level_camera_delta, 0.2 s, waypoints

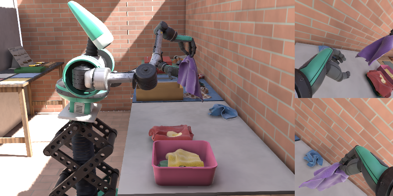R 231 196 1591, 37 93 8, 90 -38 20, 0, tips 15 36 124, 22 49 125, 2 49 126, -13 47 121, -27 48 109. L 173 368 1801, 2 46 -89, -100 2 -2, 40, tips 15 -19 124, 21 -75 125, 4 -74 125, -13 -74 122, -28 -77 109. Base. Camera 600, -1 27 96, 100 2 0

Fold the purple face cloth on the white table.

R500500500t505538480i496478489m504488493r500501500l500501500 L494493477491490501500t500500500m500500500r500500500l500500500 B500500500
